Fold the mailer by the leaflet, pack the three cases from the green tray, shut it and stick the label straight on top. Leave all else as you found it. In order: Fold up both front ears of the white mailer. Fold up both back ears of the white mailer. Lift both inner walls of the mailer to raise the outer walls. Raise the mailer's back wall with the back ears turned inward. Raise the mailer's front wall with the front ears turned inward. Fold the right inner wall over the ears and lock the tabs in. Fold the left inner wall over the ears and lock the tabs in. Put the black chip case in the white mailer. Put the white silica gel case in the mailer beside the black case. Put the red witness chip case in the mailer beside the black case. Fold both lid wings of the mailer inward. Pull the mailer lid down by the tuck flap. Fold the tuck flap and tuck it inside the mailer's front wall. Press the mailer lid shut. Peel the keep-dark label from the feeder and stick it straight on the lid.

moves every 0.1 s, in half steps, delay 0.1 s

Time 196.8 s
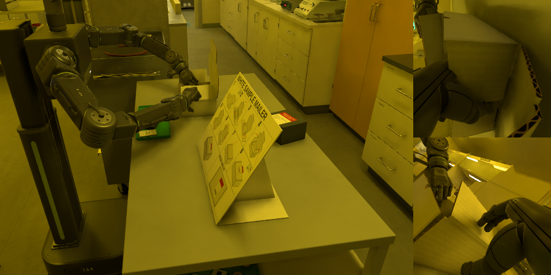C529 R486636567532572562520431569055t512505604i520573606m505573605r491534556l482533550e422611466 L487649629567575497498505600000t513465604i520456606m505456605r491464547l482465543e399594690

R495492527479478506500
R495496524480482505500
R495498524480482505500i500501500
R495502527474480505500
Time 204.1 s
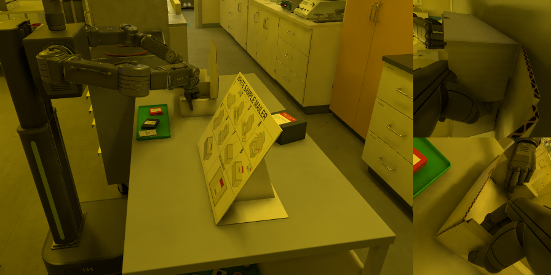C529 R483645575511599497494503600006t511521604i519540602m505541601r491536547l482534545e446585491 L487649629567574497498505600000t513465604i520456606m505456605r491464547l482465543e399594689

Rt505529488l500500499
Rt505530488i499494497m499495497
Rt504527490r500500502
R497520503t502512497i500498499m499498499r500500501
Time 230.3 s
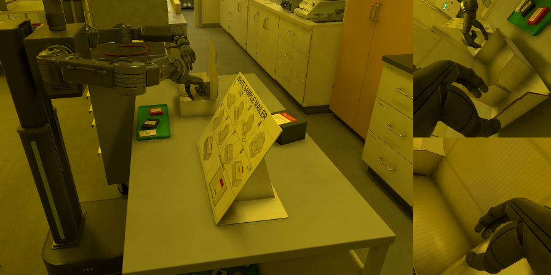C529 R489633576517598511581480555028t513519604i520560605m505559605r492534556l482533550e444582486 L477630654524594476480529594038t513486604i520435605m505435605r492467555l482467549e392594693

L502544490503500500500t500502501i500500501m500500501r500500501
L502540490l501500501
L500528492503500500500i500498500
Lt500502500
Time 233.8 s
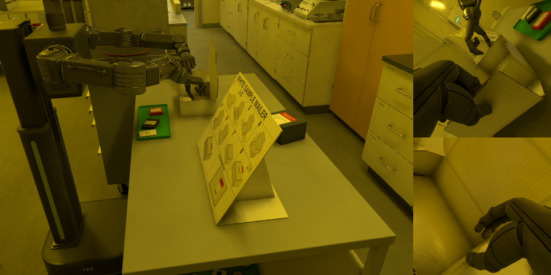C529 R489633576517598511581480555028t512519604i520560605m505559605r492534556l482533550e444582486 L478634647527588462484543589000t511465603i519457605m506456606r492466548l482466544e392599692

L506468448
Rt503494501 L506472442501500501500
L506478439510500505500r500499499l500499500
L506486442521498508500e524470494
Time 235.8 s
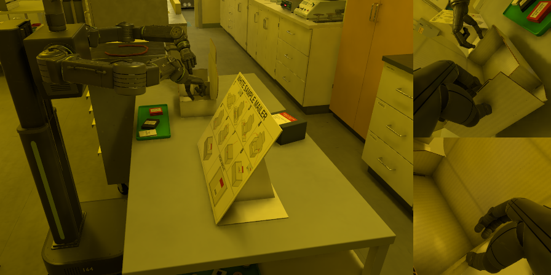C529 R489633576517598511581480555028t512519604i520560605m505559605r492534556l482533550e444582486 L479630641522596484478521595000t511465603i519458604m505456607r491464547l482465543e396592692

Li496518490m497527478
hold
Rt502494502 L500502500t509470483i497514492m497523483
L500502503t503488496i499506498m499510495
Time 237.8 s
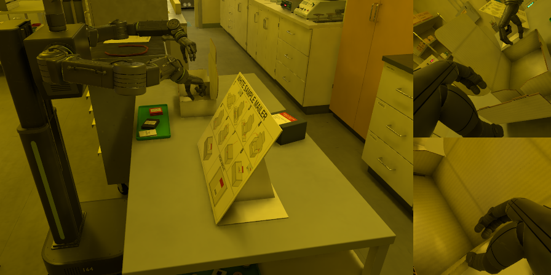C529 R489633576517598511581480555028t513519604i520560605m505559605r492534556l482533550e444582486 L478619657520592467447539576055t512494604i520427605m505427605r492466555l482467548e387589696

Rt501494502 L496596534479488495500l501500501
L497616520487494493500l500500501
L498618510492498494500
Rt501494501 L500586503
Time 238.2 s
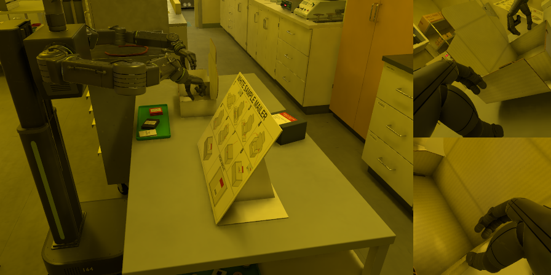C529 R489633576517598511581480555028t512519604i520560605m505559605r492534556l482533550e444582486 L478635663525587457442549566055t512494604i520427605m505427605r492466555l482467549e383597697

L500546500
hold
hold
hold
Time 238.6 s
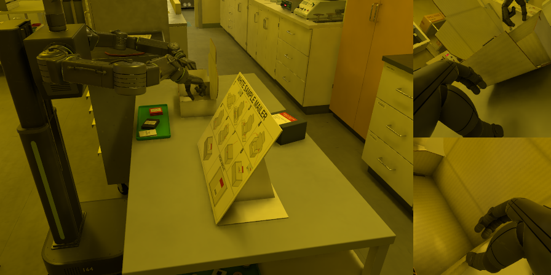C529 R489633576517598511581480555028t512519604i520560605m505559605r492534556l482533550e444582486 L478644663525586456443550565055t512494604i520427605m505427605r492466555l482467550e384602695

hold
hold
L502500473493502496500e499522493
Rt501495501 L504500446485502492500e499540487
L505500427480502491500e496556482
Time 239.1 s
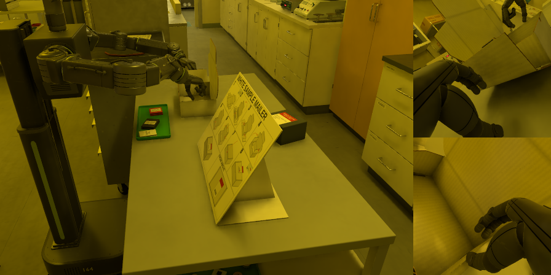C529 R489633576517598511581480555028t512519604i520560605m505559605r492534556l482533550e444582486 L478643661526585454444552564055t512494604i520427605m505427605r492466555l482467550e384603695

L505500424478502491500e499562476
L505500424476504489500e502566470
L505500427478504491500e502564468
L506494442485502492500e502546476
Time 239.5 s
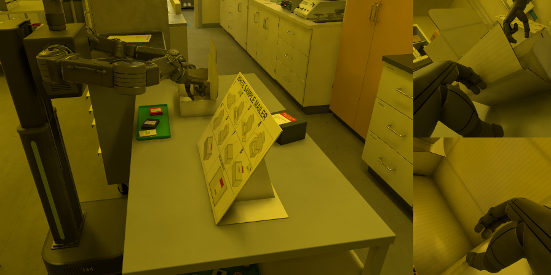C529 R489633576517598511581480555028t512519604i520560605m505559605r492534556l482533550e444582486 L479642648530576442448564557055t512494604i519427605m505427605r492466555l482467550e383613691

L504488458494502497500i501502501e503526486
L504480469501506499500i501505501e509504495
Rt502494501 L501474472507512496500i501505501
L500472467513520493500
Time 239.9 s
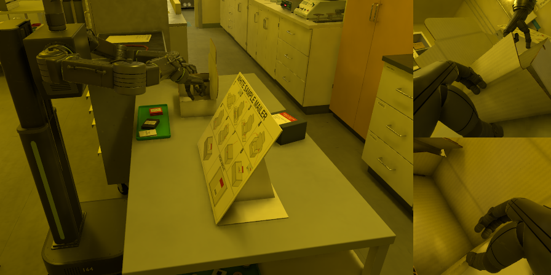C529 R489633576517598511581480555028t512519604i520560605m505559605r492534556l482533550e444582486 L479640640531573439451568555054t512494604i520428606m505427605r492466555l482467550e384618688

L497472465517524492500
Rt502495502 L498476460520526492500
L498480458524526494500i500499500
L498488455527526494500
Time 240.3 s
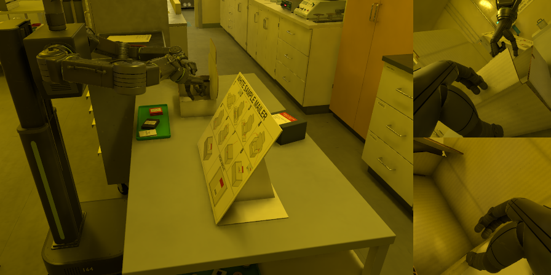C529 R489633576517598511581480555027t512520604i520560605m505559605r492534556l482533550e444582486 L479635634526577442463563568054t512494604i520429606m505427605r492466555l482467550e388616688

L498494455531526495500i500498499
L498500458533522497500
L498504463533518497500i500499499
Rt502494501 L499504476523512498500
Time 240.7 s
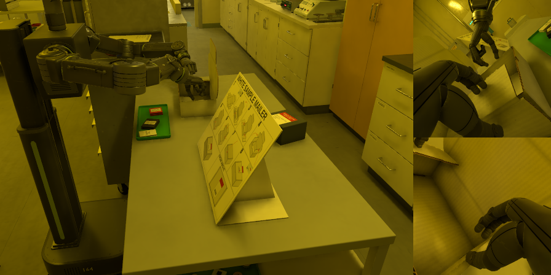C529 R489633576517598511581480555027t513520605i520560605m505559605r492534556l482533550e444582486 L478635627520586454476550583055t512494604i520427605m505427605r492466555l482467550e395612686

hold
Li500500501
Rt501493500
Lt501499500
Li500503500m500503500
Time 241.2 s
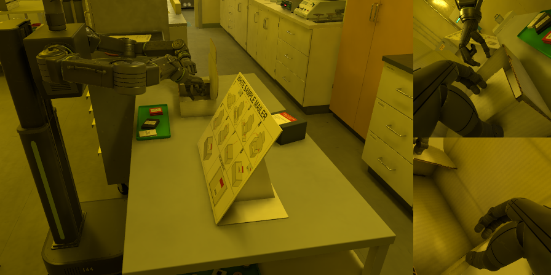C529 R489633576517598511581480555027t513520605i520560605m505559605r492534556l482533550e444582486 L478635625520589460480544588055t512495604i520427605m505427605r492466555l482467550e398611685

L499502493500506500500i500504500m500505500
L497504489500512500500t500499500m500505500
L496504490501516501500i500504500m500505500
L496504493504516502500i500505500m500505500
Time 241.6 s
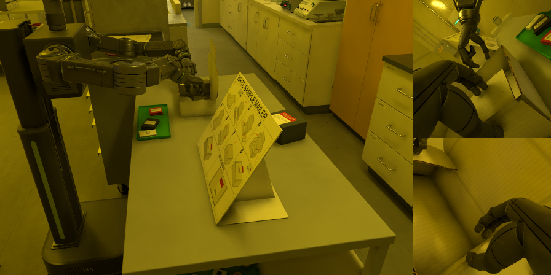C529 R489633576517598511581480555028t512519604i520560605m505559605r492534556l482533550e444582486 L478635625518589459483544588052t512495604i520430606m505431606r492466555l482467550e398611684

Rt501494502 L497504497506514500500i500505500m500505500
L497504497506512500500i500505500m500505500
L499504499506508500500i500506500m500506500
L499504499507504502500i500506500m500506500
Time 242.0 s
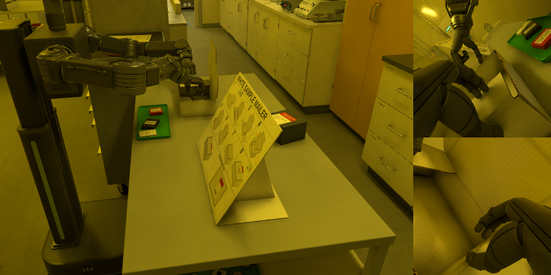C529 R489633576517598511581480555027t513520604i520560605m505559605r492534556l482533550e444582486 L477636624515590460491542590047t512495604i520435606m505435606r492466555l482467550e401611683

L501504499i500506500m500506500
L501504499504500502500t501489500i499504499m500504498
L501506499506498500500r500500499l500500499
L501508499507498502500t501488500i499503499m500502499
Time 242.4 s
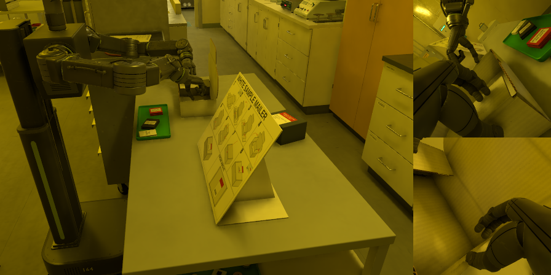C529 R489633576517598511581480555027t513520605i520560605m505559605r492534556l482533550e444582486 L477637624513592463492538592038t512492604i520441605m505442605r492466555l482467550e402610682

L500508500i500504500m500503500r500500498
Rt501493501 L500508500506500500500i500505500m500504500e504492502
L501508499506500500500l501500499
L501508499506500500500i500503499
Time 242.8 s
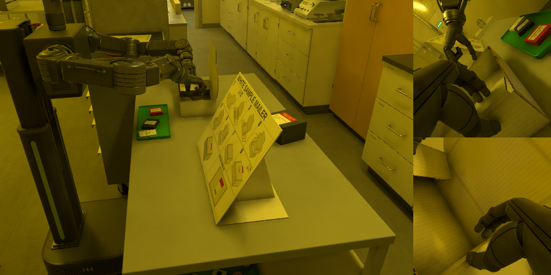C529 R489633576517598511581480555027t512520605i520560605m505559605r492534556l482533550e444582486 L477638624513593466491535593032t512488604i520443605m505444605r492466553l482467549e402609682

L501508499
Lt500495499
Li500501500
Lt500493499i500504500m500504499
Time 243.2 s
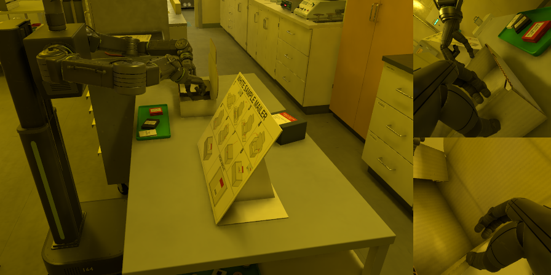C529 R489633576517598511581480555027t512520604i520560605m505559605r492534556l482533550e444582486 L477639625513594469491533594029t512487604i520445605m505445605r492466553l482467548e402609683

hold
hold
L500506503t500493500
Rt501493501 L498510507497500500500
